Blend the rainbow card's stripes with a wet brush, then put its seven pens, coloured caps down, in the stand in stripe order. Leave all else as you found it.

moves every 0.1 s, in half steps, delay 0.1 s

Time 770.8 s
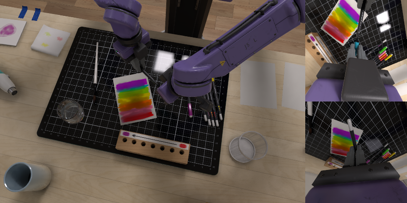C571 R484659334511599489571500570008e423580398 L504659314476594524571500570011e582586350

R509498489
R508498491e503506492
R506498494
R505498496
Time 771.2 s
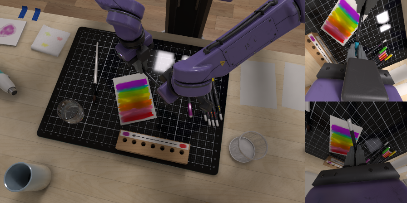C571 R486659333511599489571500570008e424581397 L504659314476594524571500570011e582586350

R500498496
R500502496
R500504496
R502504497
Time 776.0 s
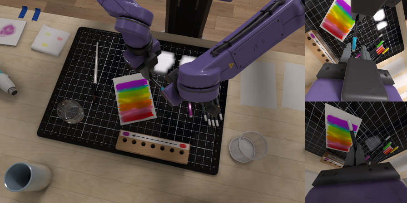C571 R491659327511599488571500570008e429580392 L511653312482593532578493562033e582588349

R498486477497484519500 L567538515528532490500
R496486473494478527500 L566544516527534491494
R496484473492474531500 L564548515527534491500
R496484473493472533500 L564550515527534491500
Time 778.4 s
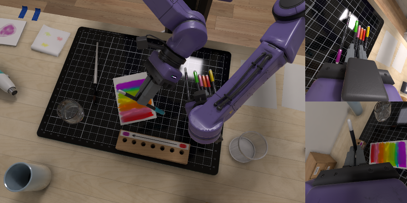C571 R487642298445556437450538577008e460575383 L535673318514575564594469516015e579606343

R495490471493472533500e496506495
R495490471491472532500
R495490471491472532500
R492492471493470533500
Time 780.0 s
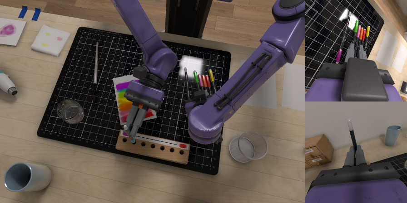C571 R481644277465516408406500535008e458583379 L535673317514575564594469516015e579606343

hold
hold
hold
R500502500
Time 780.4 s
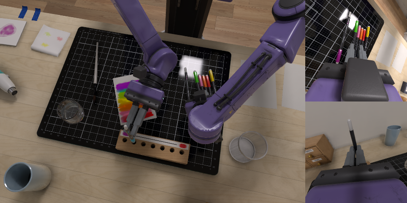C571 R481644277465516408406501535008e458583379 L535673318514575564594469516015e579606343

R500506500
R500510500
R500512500502498501500
R500514500
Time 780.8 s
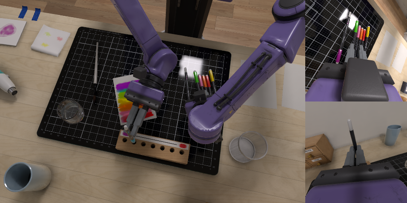C571 R481645277465516408406500535008e458584378 L535673318514575564594469516015e579606343

R500514500
R500514500
R500512500
R500512500
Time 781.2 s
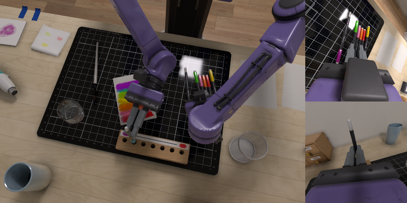C571 R481648277466517407406500535008e459585377 L535673318514575564594469516015e579606343

R500512500
R500512500
R500512500e497512493
R500512500
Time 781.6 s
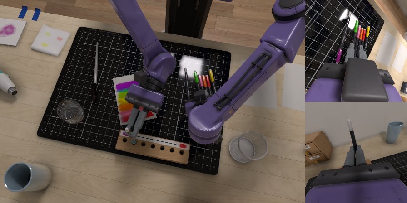C571 R481650277466517407406500535008e459586377 L535673318514575564594469516015e579606343

R499512502
R499512502
R500512500
R500512500
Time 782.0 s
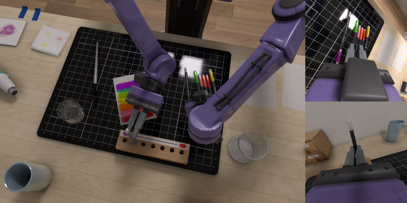C571 R481652277466516407406500535008e459588376 L535673318514575564594469516015e579606343

hold
hold
hold
hold
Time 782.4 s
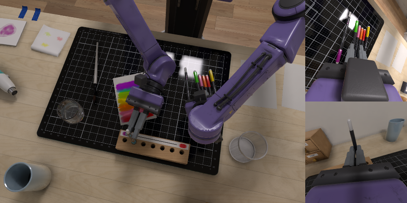C571 R481653277466517407406500535008e459588375 L535673318514575564594469516015e579606343

hold
R500498500500500500514 L500512500
R502498504500500500511 L500522500
R508498522 L499532502
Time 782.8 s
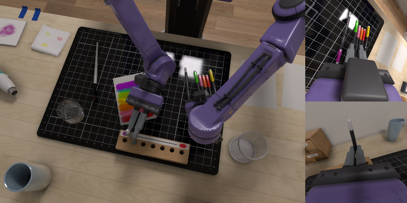C571 R481653277466517407406500535022e459588375 L535674318514575564594469516015e579607343

R514500545 L499530502
R512498574507502497500e486466522 L500524500
R500496593513502494500e469454533 L500516500
R464490593519502493500e442444549
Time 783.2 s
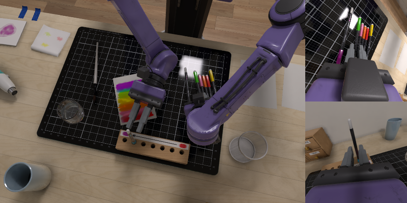C571 R483653288466520408406500535019e457583379 L535680317514575565594469516015e578610343

R427486579522500492505e422442562 L496504502
R396482561522500492500e406450572 L491502499
R385480549522500492513e400458581 L485500497501500503500
R381482544522502492500e402468589 L485502497499500516500
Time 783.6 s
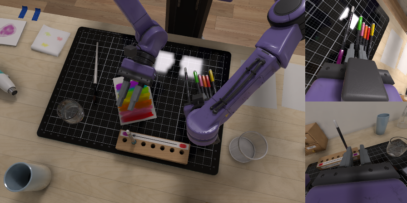C571 R470650300467532411406500534033e441573391 L534680317514575565594469516015e577611343

R382482543522502492507e408476595 L489502498495500530500
R385482545520502491500e413484601 L496504500493500541500
R386480543520500491500e423488605 L500506500492500542500
R390482541520500491500e437494602 L500508500494500534500
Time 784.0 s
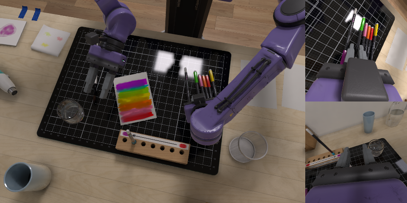C571 R449647308469544416406500535039e425570408 L533680317500578562598486517016e587609342

R395484537519500493500e451496594 L500510500498500522500
R414488530e466502575 L498504499500500512500
R434488524e474504555
R461494516e486504529 L500498500499498502500
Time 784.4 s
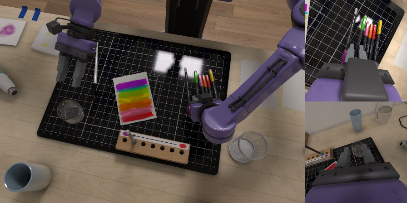C571 R431644314471553420406501534039e417570423 L533681317490579561599500517015e592610342

Re494500513
hold
L503502499500500500485
hold
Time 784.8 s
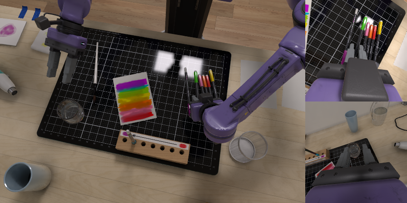C571 R428644315471553420406500535039e416570425 L533681317489579561598500518015e592610342

hold
hold
L500500500
hold
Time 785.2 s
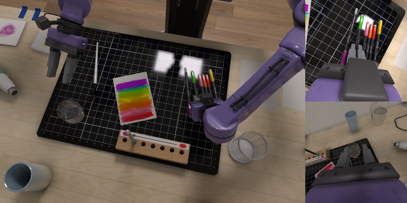C571 R428644315471553420406500535039e416570425 L533681317489579561598500517008e592610342

hold
L500478500
L500456500497502501500
L500440500486506503500e525464509
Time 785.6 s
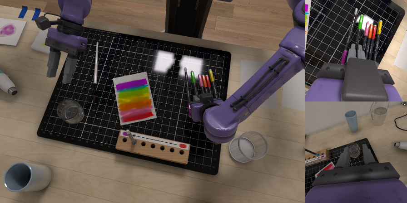C571 R428644315471553421406500535039e416570425 L533680317489579560598500517008e593608343

L497440501474512507500
L497440498465516510500
L496440495462518511500
L491440492462518511500
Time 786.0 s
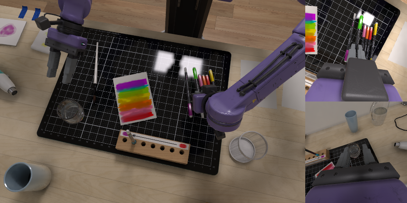C571 R428644315471553420406500535039e416570425 L532669317490587548599507510008e600599346

L486444489460518510500
L479446481459518512500
L474450478459518512500
L468454472461518513500
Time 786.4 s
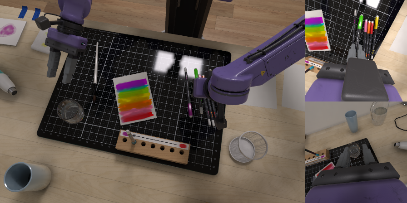C571 R428644315471553420406500535039e416570425 L530659314488596526599514496008e604593349

L465460470461518513500
L461466468459516512500
L460470467459516512500
L456474465459518512500
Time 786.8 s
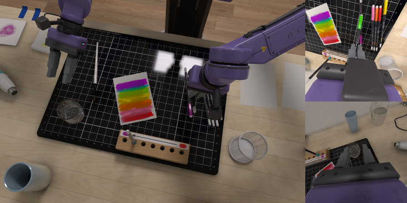C571 R428644315471553420406500535039e416570425 L523652309482598503597518481008e604589351

L457476463459518512500e500500500
L456476462459518512500e501504498
L457476463459518512500
L457476463459518512500
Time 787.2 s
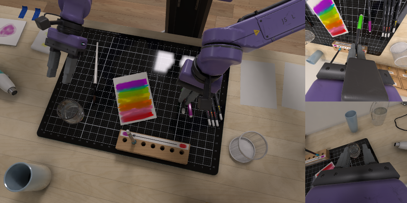C571 R428644315471553420406500535039e416570425 L515647302475595481592517466008e604589351

L456478465459518512500
L455478463461516513500
L455478463461518513500
L456482462461518513500
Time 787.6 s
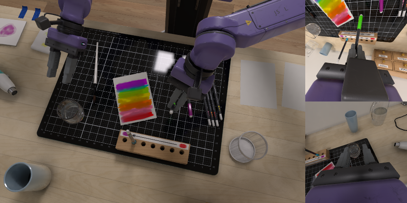C571 R428644315471553420406500535039e416570425 L508643295466586462587513452008e603589351

L456484462458518513500
L457488460458516513500e494516491
L456492457459516512500e490520489
L452502450467514510500e473526483
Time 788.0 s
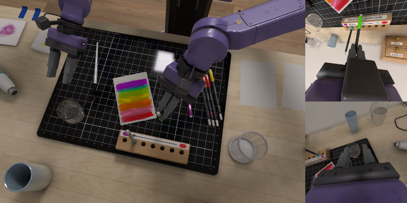C571 R428644315471553420406500535039e416570425 L500640288455571446580506440008e601592349

L447512442477510506500e458530480
L454524446488506504500
L467530459
L484524477
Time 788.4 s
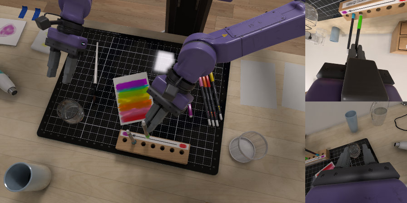C571 R428644315471553421406500535039e416570425 L491642279449562440576500435008e594596346

hold
L499504497
hold
L500502500
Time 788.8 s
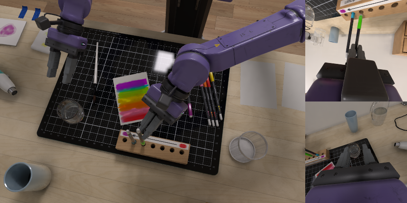C571 R428644315471553420406500535039e416570425 L489644277448561440576500435008e593597345

hold
L502504501
L502508501
L500512500499498502500
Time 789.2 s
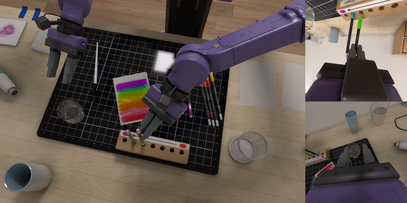C571 R428644315471553420406500535039e416570425 L489645277448561440576500435008e593598345

L500514500
L500514500
L500512500
L500512500
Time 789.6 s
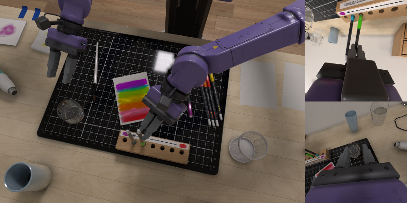C571 R428644315471553420406500535039e416570425 L489647277449561439576500435008e593598345

L500512500
L500514500
L500512500
L500512500
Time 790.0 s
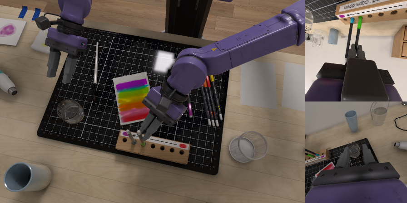C571 R428644315471553420406500535039e416570425 L489650277449561439576500435008e592599345

L500512500
L500512500
L502512501e502512497
L503512499
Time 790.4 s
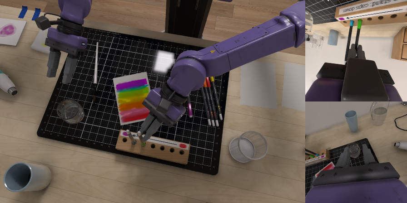C571 R428644315471553420406500535039e416570425 L489652277449561439576500435008e592600345

L501512498
L500508500
L500504500
hold
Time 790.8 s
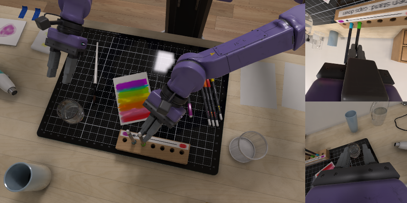C571 R428644315471553420406500535039e417570425 L489654277448561439576500435008e592602344

hold
L500500500500500500515
L500500500500500500511
hold
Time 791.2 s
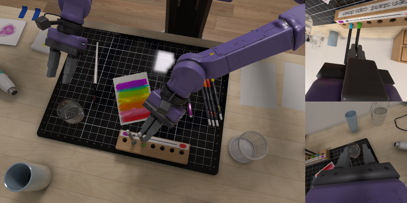C571 R428644315471553420406500535039e417570425 L489654277448561439576500435023e592602344

hold
L502500504
L515500517501500498500
L532500535506498499500
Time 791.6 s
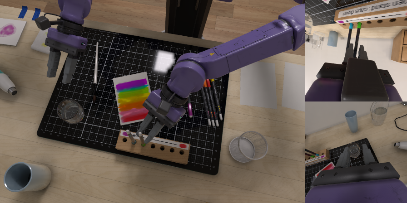C571 R428644315471553420406500535039e417570425 L490654277449561439576500435019e593601344

L549500553514490500500
L561502561526482500500e552480515
L570506562535476501500
L575512561539474502500
